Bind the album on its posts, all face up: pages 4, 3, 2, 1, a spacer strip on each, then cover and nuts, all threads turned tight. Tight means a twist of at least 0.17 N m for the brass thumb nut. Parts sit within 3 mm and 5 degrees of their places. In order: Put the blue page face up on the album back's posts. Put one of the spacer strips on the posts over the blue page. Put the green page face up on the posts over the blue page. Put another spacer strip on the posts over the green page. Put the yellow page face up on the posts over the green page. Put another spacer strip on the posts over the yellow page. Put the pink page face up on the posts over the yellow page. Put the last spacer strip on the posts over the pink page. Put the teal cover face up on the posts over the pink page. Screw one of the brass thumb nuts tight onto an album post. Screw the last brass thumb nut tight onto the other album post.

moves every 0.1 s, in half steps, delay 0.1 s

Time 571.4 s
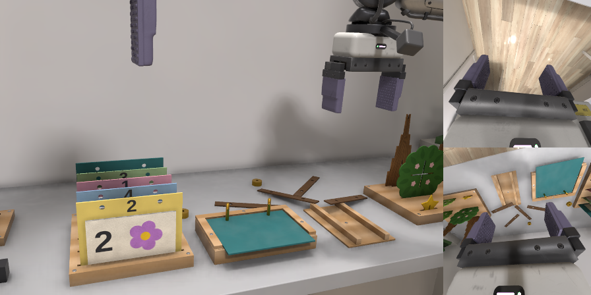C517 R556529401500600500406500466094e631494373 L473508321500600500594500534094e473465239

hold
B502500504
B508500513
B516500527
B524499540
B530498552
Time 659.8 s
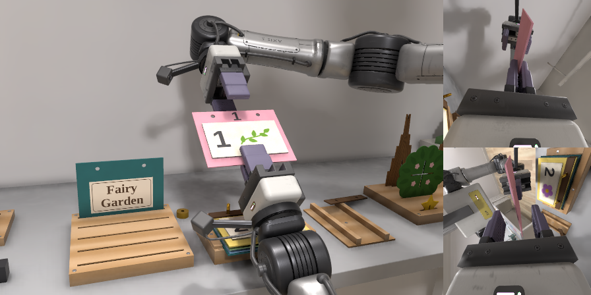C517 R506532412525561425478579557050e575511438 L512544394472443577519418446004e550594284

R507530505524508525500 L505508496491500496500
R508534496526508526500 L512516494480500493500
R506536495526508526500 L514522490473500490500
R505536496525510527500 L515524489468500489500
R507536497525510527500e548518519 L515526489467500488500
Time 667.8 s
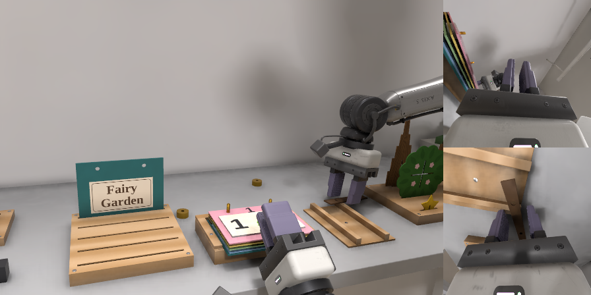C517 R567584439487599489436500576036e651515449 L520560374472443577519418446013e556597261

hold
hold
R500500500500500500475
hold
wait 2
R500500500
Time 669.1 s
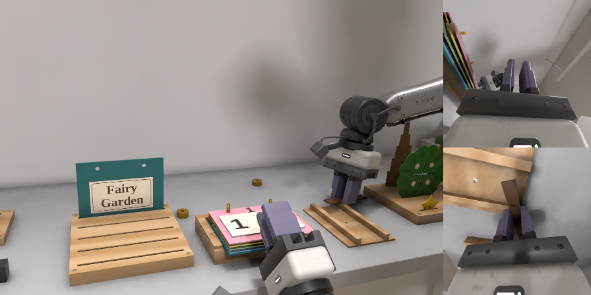C517 R567583438487599489436500576017e651515449 L520560374472443577519418446013e556597261

R467444474501508498500
R448440460503510495500e448492514
R434442448503512495500e427492516
R426456442503516495500
R421476436505516493500
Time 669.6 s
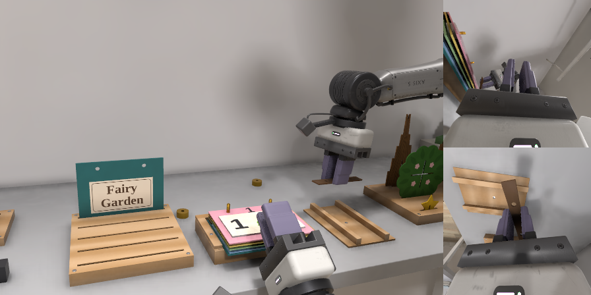C517 R555569429489599493442500582017e636513452 L520560374472443577519418446013e556597261

R416492432505516493500
R414498431505518493500
R414502431502518494500
R417504431502518494500e380510475
R418508432503518492500e382504469
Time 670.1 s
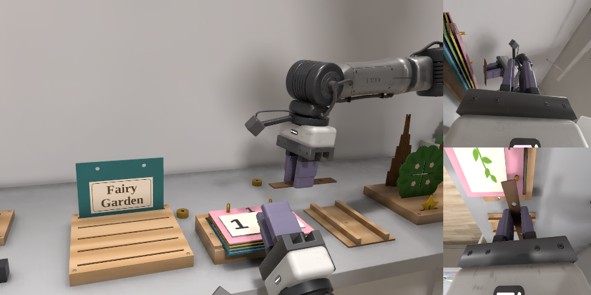C517 R533567411495600497456500590017e604517449 L520560374472443577519418446013e556597261

R419512435505516493500e389508462
R430516443503514495500
R450514457502512497500
R471512475
R489504492500502500500
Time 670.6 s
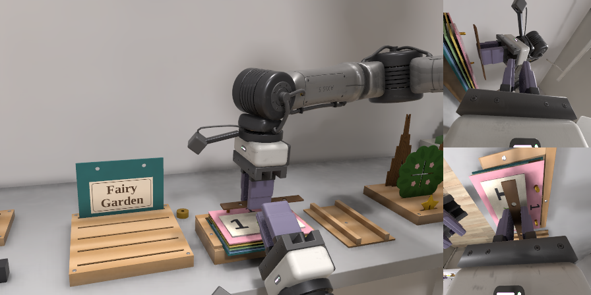C517 R515570397500600500469500595017e583520441 L520560374472443577519418446013e556597261

hold
hold
hold
hold
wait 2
R497500515
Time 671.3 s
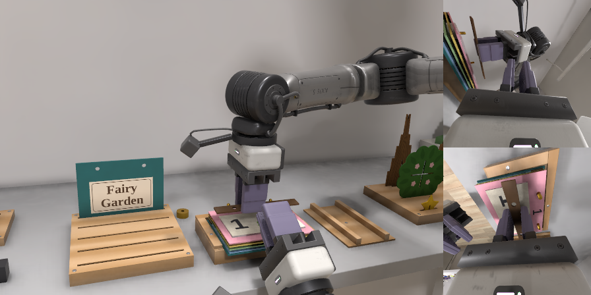C517 R514570396500600500469500595017e583520441 L520560374472443577519418446013e556597261

R493502530
R491502540
R491502540498500499500
R492502531
R495504521
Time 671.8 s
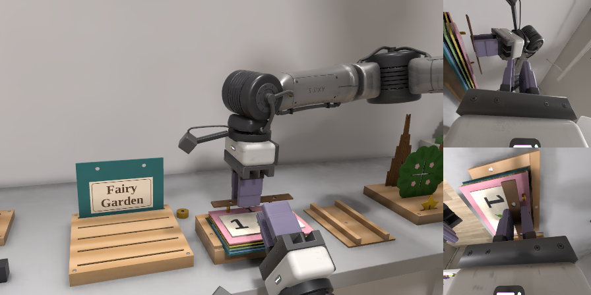C517 R513571405500600499469501595017e585519442 L520560374472443577519418446013e556597261

R497504510
hold
hold
hold
R501502498
R501506498
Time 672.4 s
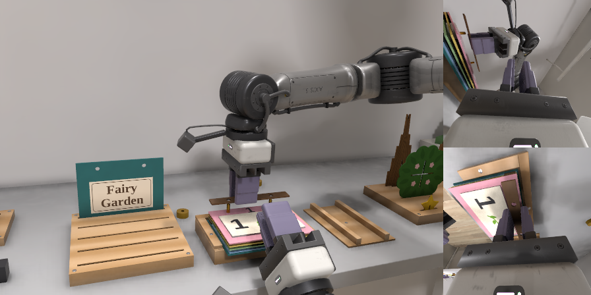C517 R512572406500600499469501595017e585520442 L520560374472443577519418446013e556597261

R500510500
R500510500
R500510500
R500510500
R501510498
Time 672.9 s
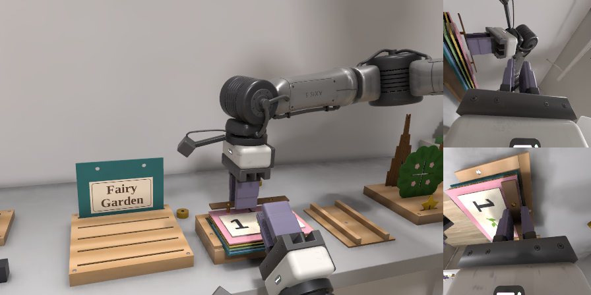C517 R512574406500600499469501595017e585521442 L520560374472443577519418446013e556597261

R501510498
R500508500502500501500
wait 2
R500500500
hold
R500500500500500500510
R500500500500500500507
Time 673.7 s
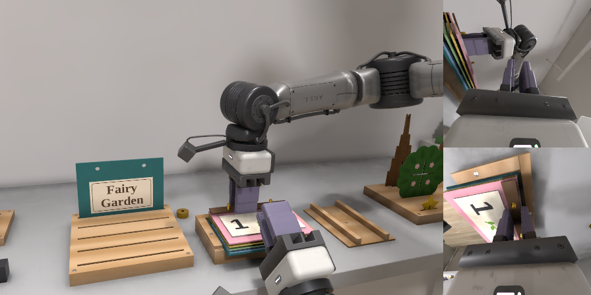C517 R512576406500600500469500595017e585522442 L520560374472443577519418446013e556597261

hold
hold
hold
hold
R500486500
R498460499
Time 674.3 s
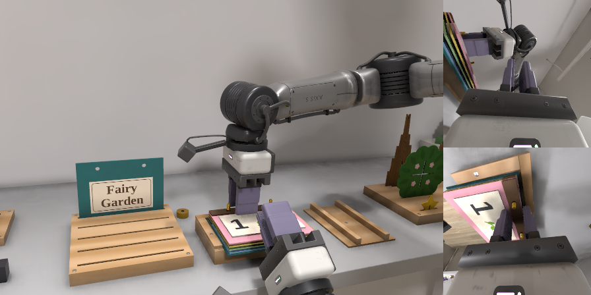C517 R512576406500600500469500595024e585521442 L520560374472443577519418446013e556597261

R487440505
R463432513
R438434522500498500500
R421442527500496500500
R411450528
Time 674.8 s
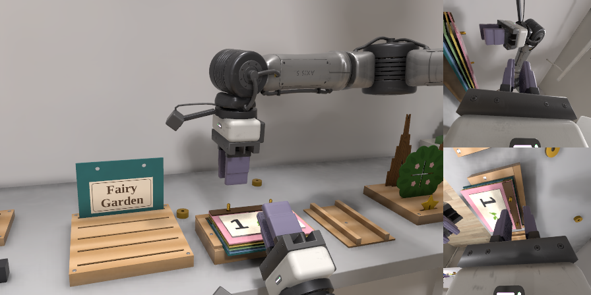C517 R503560410500600500468500595024e577513439 L520560374472443577519418446013e556597261

R405456523500498500500
R401468515500498500500
R395480506
R400492499
R410500495
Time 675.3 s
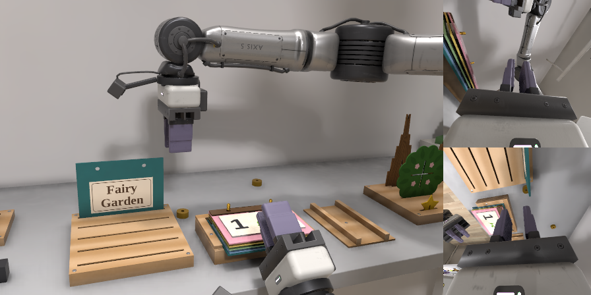C517 R477551414500600499466501594024e556507422 L520560374472443577519418446013e556597261

R420504492
R434504492
R447504494
R466504496
hold
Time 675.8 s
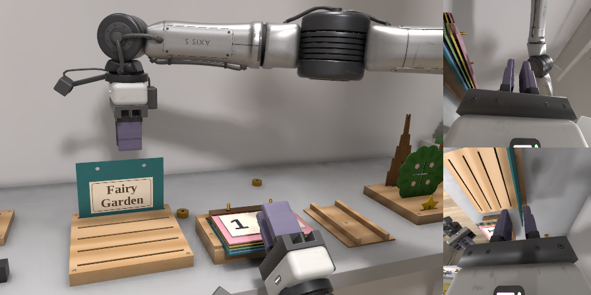C517 R460551413500600499466501594024e539505394 L520560374472443577519418446013e556597261

hold
hold
hold
hold
R499514502
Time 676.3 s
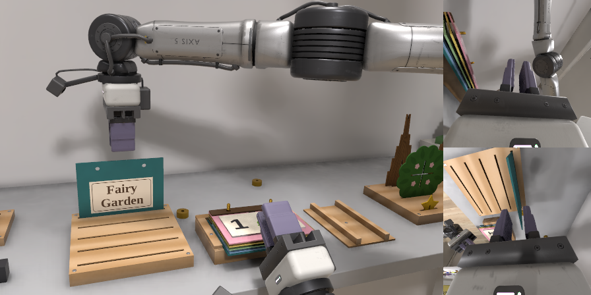C517 R459552412500600500466500594024e538505393 L520560374472443577519418446013e556597261

R499516502e488506465
hold
hold
hold
hold
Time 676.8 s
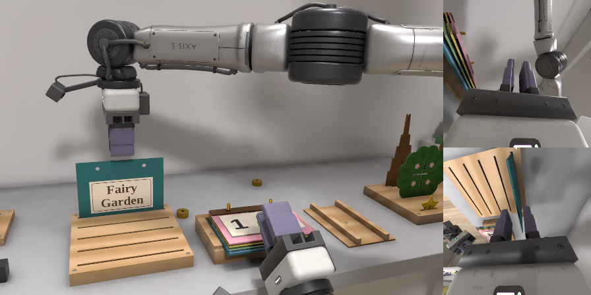C517 R458554412500600500466500594024e536506388 L520560374472443577519418446013e556597261

hold
Re503500510 L500500497
R501500496 L501500496 B501499500
R503500495 L503500495 B502498500
R505500493 L503500495 B504497500
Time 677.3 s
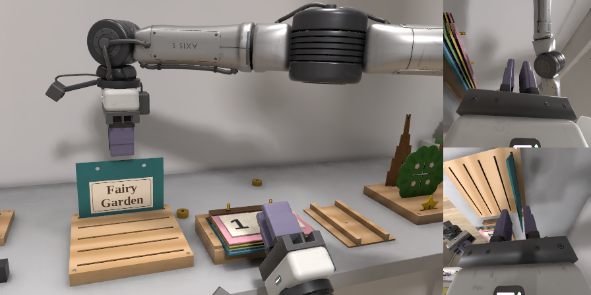C517 R458554412500600500466500594024e538506394 L520560374472443577519418446013e556597261

R503500492 L503500492 B505497500
R501500488 L502500487 B505496500
R504500488 L503500485 B505496500
R508500486 L507500487 B506496500
R507500487 L507500487 B506496500
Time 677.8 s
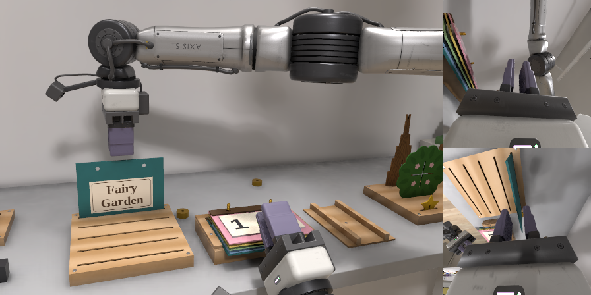C517 R459554412500600500466500594024e540507403 L520560374472443577519418446013e556597261

R505498486 L503500485 B506495500
R506500485 L505500486 B506495500
R505502486 L507500487 B506496500
R504500488 L504500488 B505496500
R502500487 L502500487 B504496500
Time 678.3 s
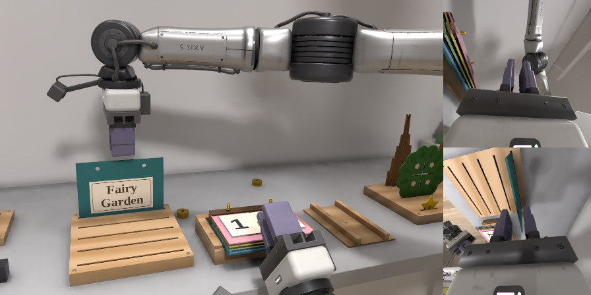C517 R458554413500600500466500594024e540507410 L520560374472443577519418446013e556597261

R505500489 L505500489 B504497500
R503500492 L506500492 B504498500
R502500494 L500500493 B503498500
hold
hold
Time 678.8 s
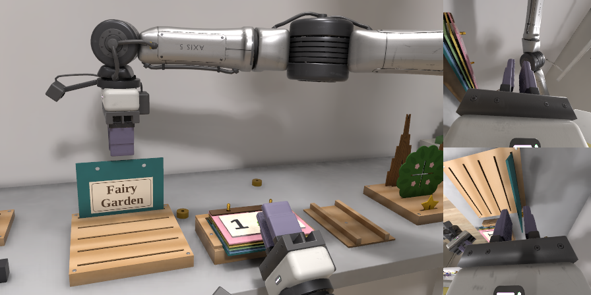C517 R458554413500600500466500594024e540508414 L519560374472443577520418446013e556596261

hold
hold
hold
hold
hold
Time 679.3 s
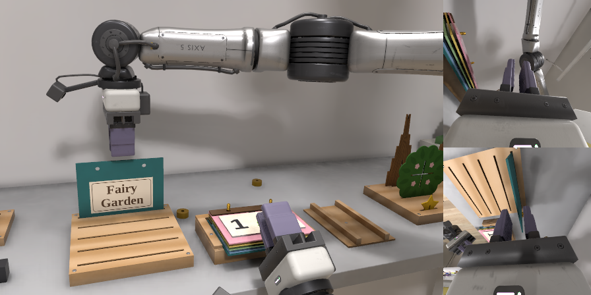C517 R459554413500600500466500594024e540508414 L520560374472443577519418446013e556597261

R498500499
hold
hold
hold
R500516500
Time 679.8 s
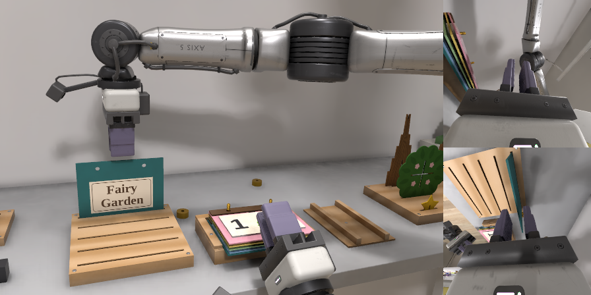C517 R458554412500600500466500594024e540508413 L520560374472443577519418446013e556597261

R499532502
R499540502
R499534502
R499522502
hold
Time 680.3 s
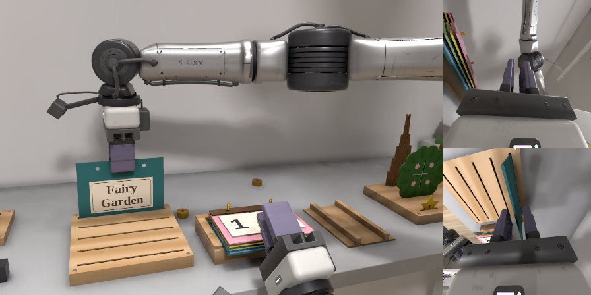C517 R458562413500600500466500594024e540512412 L520560374472443577519418446013e556597261

hold
hold
R500498500500500500476 L500500500500500500503
hold
R500500500
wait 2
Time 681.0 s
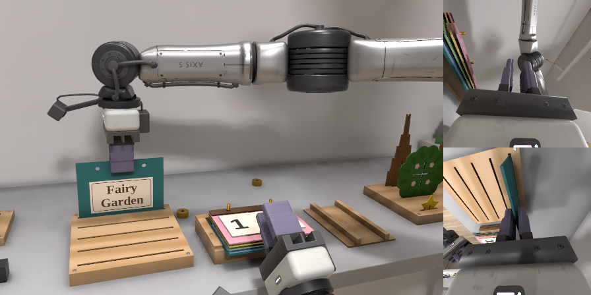C517 R458562413500600500466500594003e540512412 L520560374472443577519418446016e556597261

hold
R500490500
R500470500
R498448499
R498432499
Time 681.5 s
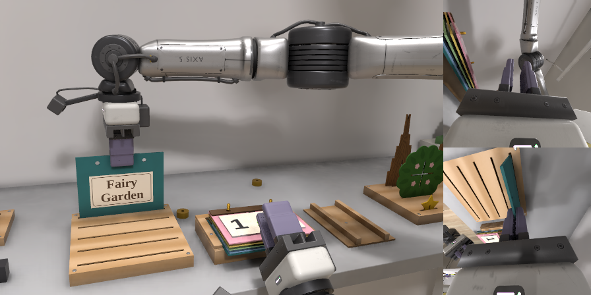C517 R458556413500600500466500594002e540509413 L520560374472443577519418446016e556597261

R500418500
R500406500
R510408500495500497500
R527420497485498494500
R545448495477500491500
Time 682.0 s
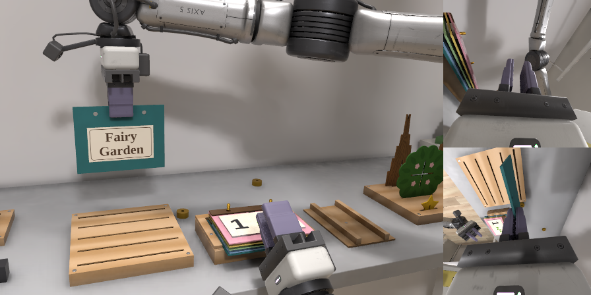C517 R460533412502600495466505594002e541497414 L520560374472443577519418446016e556597261

R558478495471500489500
R563500494468500487500
R566508493465500487500
R566510493465500487500
R566510493465500487500e545528554
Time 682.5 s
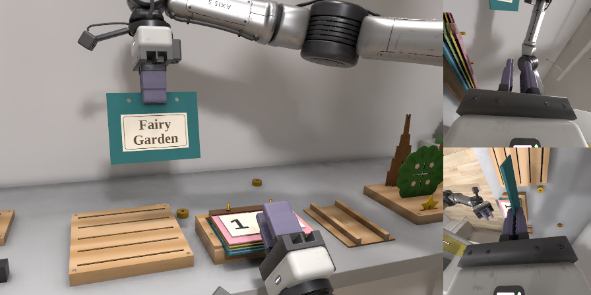C517 R477531410511594467468534588002e552503430 L520560374472443577519418446016e556597261

R565510492466500486500e545528547
R565512492466500486500e547534544
R565510492465500487500
R563510494465500487500
R563510494466500486500 L497492510
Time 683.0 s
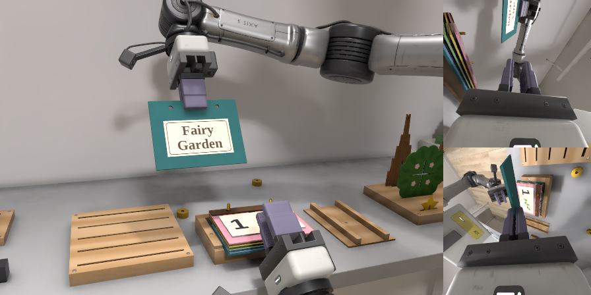C517 R494533409521578441473563573002e564512441 L520560374472443577519418446016e556596261

R565508495466500486500 L489478529
R560506496469500488500 L481464550
R548504498473500490500 L476454564
R531502498480500493500 L479454561
R513502499 L482462549
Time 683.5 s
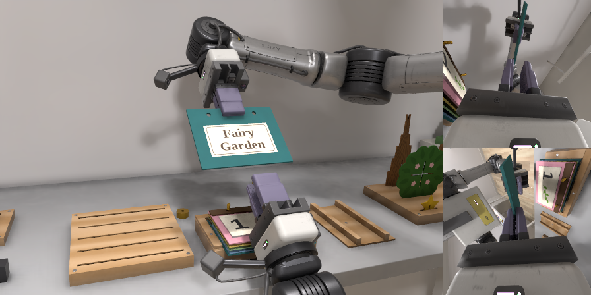C517 R507535407528558423480581555002e575521447 L515550387472443577519418446016e552597275

L486472537
L488476531
R500500500 L491482523
L496492512
hold
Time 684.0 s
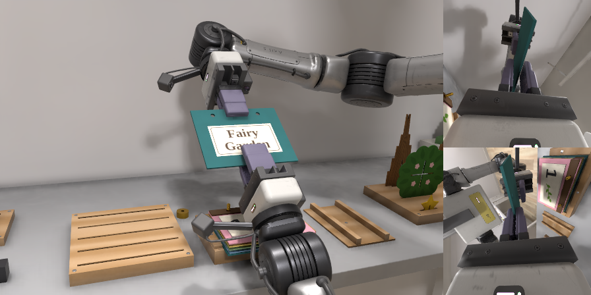C517 R508535407528557423480582554002e575522447 L513545394472443577519418446016e549596284

hold
hold
L500500500500500500484
hold
hold
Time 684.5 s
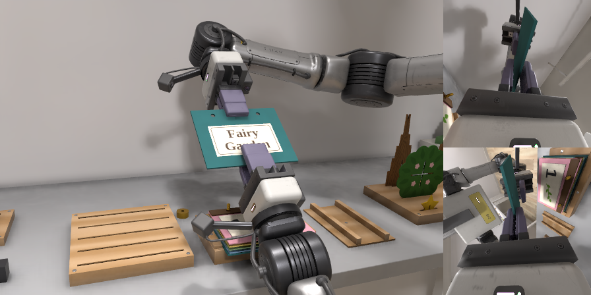C517 R508535407528557423480582554002e575522447 L513545394472443577519418446016e549596284

hold
hold
hold
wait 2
R500498500500500500540
R499498502500500500540
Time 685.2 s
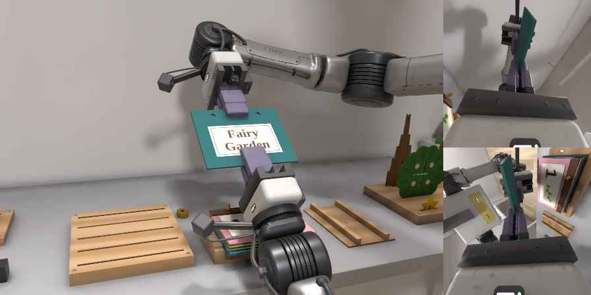C517 R508535407528557423480582554002e575522447 L513545394472443577519418446002e549596284

R499498502500500500540 L499500502500500500500
R500500500500500500540
R500500500500500500534
R499498504
R493486520
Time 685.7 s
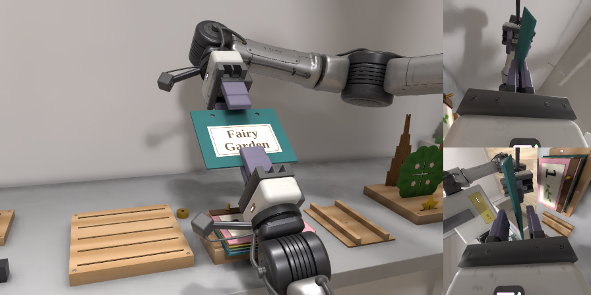C517 R508535408528558423480582554043e575521447 L513545394472443577519418446002e549596284

R487476535502500501500e493464503
R489490532511504513500e508462513
R497514518521506522500e528480520 L500500500498500499500
R508532503524508525500 L506508495491500496500
R508536496526508526500 L511516491480500493500
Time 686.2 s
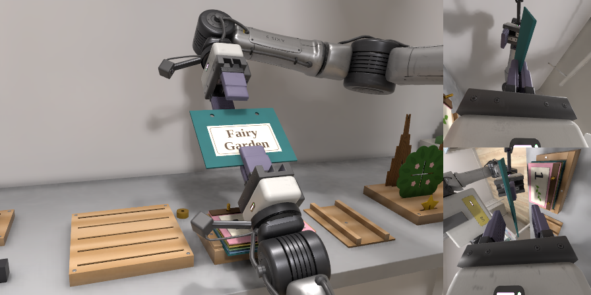C517 R506535413517569430473572564050e579516451 L513546394472445579518416448002e550596283

R506536495526508526500 L515522489473500490500
R506536495526508526500 L515524489469500488500
R508536496526510526500e541518515 L517526487469500488500
R508536496525510527500e540516514 L518526488468500489500
R505534496525508527500e538512512 L517526487467500488500
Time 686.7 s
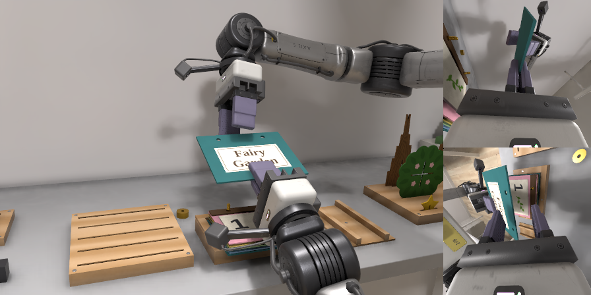C517 R508545412493585448465546581050e590519455 L517552391468472590510404473002e561597279

R507532497526508526500 L517526487467500488500
R507532497526508526500 L517524487468500487500
R507534497526508526500 L518526486469500488500
R507534497526508526500 L518532486469500488500e530496499
R506530495523508526500 L517538487471500489500e522496496
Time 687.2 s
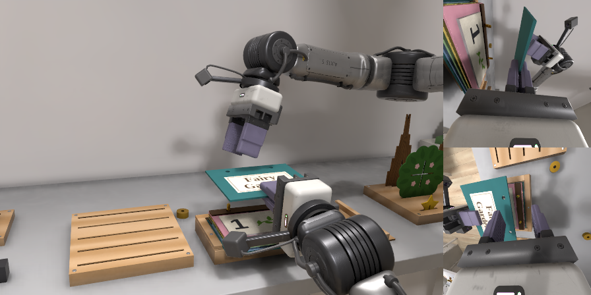C517 R510554411469591471463516592050e598521457 L522559387466503594499400503002e571596279

R505526496521508522500 L510542493480500493500e516498492
R505520496517506517500 L505542496491500499500
R503512500510502510500 L501526498
L498508499
L499500502
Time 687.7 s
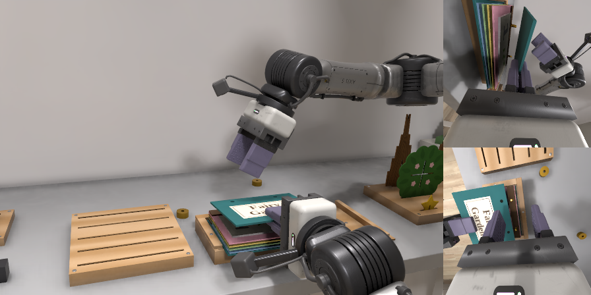C517 R511558410456588484466500594050e602523458 L523567385466513593496401512002e573596276

hold
hold
hold
hold
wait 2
L499500502
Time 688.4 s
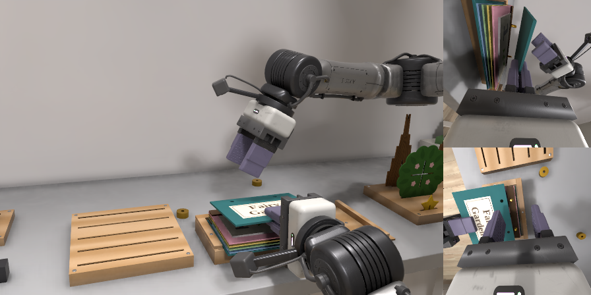C517 R511558410456588484466500594050e602523458 L523567386466513593496401512002e573596277

L497500505498502499500
L496502509
L495502511500502500500
L496502509
L496502509500502500500
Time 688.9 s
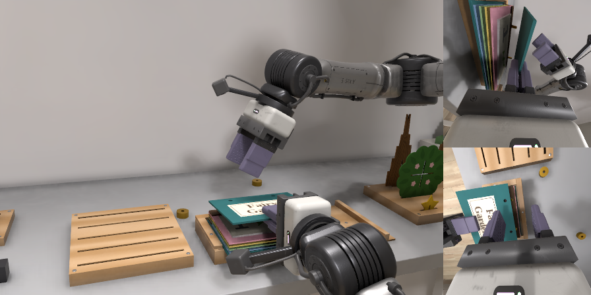C517 R511558410456588484466500594050e602523458 L522568388468513594496401512002e571596278

L496502509500504500500
L496502509
L497504508
L499508504
L502510501
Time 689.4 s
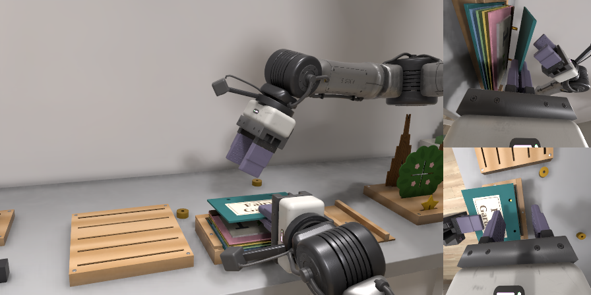C517 R511558410456588484466500594050e602523458 L521569390469513594496401513002e568596279

L500510500
L500510500497500498500
L499510502492500497500
L499506502492500497500
hold
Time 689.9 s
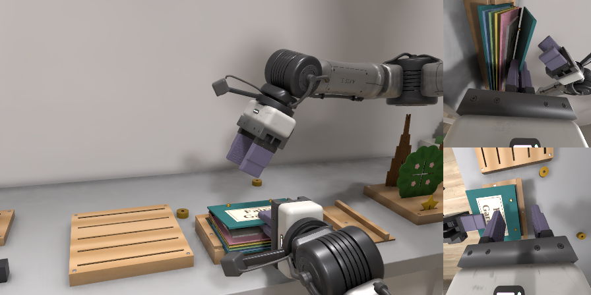C517 R511558410456588484466500594050e602523458 L521571390470517594494402516002e569596280

hold
hold
L502502501
L501502506500498500500
L501500508500496500500
L501500508500496500500
